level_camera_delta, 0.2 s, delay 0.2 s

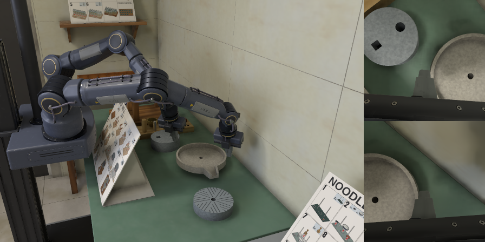R 203 646 1119, 15 94 32, 90 0 -43, 0. L -26 627 1219, 13 94 31, 92 1 -40, 0. Base. Camera 726, 0 41 91, 100 -1 0

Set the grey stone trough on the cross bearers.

R500500500500500500501 L501520499500499499500 B500500500
